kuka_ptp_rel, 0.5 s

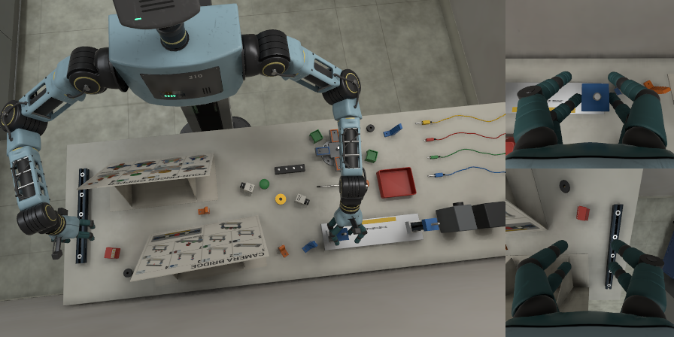R joints 14 62 -12 104 62 -93 109, 453 -405 228, 12 -1 -99, -1 -100 0, 59, tips 19 -38 131, 19 37 131, -19 38 131, -19 -37 131. L joints 5 55 -10 91 48 -47 99, 557 450 167, 64 1 -77, -1 -100 -2, 49, tips 18 33 131, 19 -33 131, -19 -18 129, -19 36 133. Torso joints 841. Base. Camera 564 125 1315, -23 3 -97, 11 99 1

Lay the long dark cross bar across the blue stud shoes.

R: PTP_REL {A1 -25.52, A2 3.29, A3 10.42, A4 -3.57, A5 0.56, A6 18.14, A7 -6.31}
L: PTP_REL {A1 -3.77, A2 4.53, A3 3.06, A4 5.67, A5 1.93, A6 -1.67, A7 3.35}
L: GRIP(67.8)
L: SET_thumb({thumb_x 0.0, thumb_y 8.5, thumb_z 0.2})
L: SET_index({index_x 0.0, index_y -9.2, index_z 0.0})
L: SET_middle({middle_x 0.0, middle_y -23.4, middle_z 1.3})
L: SET_ring({ring_x 0.0, ring_y 7.1, ring_z -2.1})
SET_torso({t1 1.9})
